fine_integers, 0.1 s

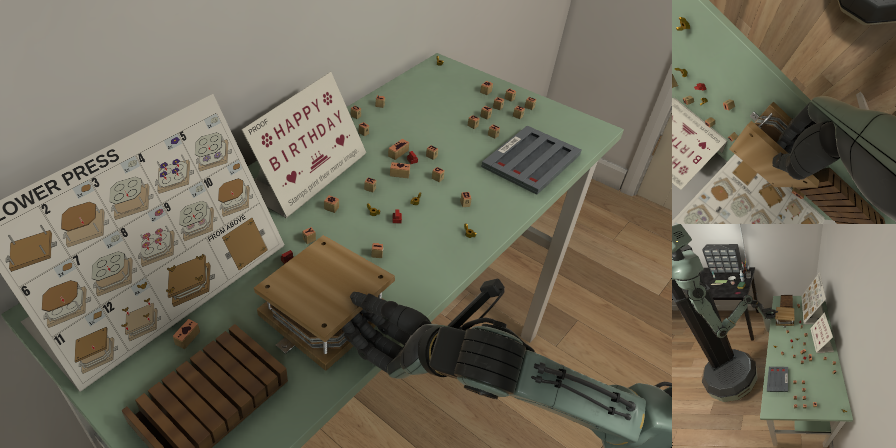R 238 509 78, 64 77 -2, 11 -11 -99, 6, tips 19 40 149, 25 66 150, 5 64 150, -16 61 145. Base. Camera -359 512 823, 72 4 -69, 5 -100 -1
23848,50922,7754,-15722,4313,-6540,556,1911,4030,14872,2542,6611,14988,532,6381,14978,-1649,6115,14513,0,0,0

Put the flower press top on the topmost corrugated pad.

23848,50931,7449,-15682,4307,-6554,0,1708,7242,13568,2626,4519,14081,562,5282,14382,-1644,5999,14500,-2,-2,3
